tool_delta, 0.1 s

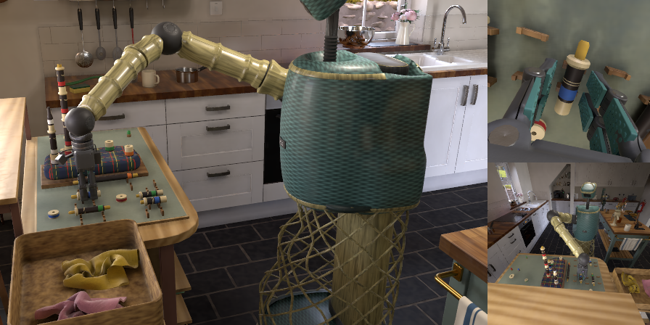R -486 696 1516, 1 100 0, -34 0 94, 40. Base. Camera 741, 0 36 93, 100 -1 0

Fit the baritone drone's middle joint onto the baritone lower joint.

R499500499500500500460 B500500500
